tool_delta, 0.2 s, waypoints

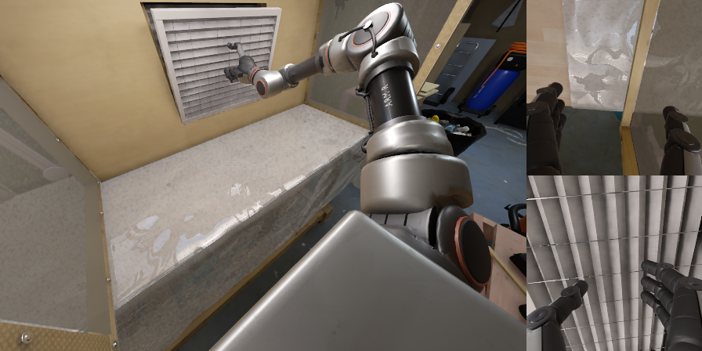R -128 157 827, -63 -18 75, -12 98 13, 70, tips 0 -45 145, 23 43 147, 0 43 146, -23 43 146. L -541 249 160, 0 100 0, 77 0 64, 126, tips 0 76 145, 23 -74 147, 0 -74 147, -23 -74 147. Camera 519, 0 70 72, 100 0 0

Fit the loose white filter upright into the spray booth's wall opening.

R502548503502500499501t500499500i500500500m500500500r500501500 L500501500
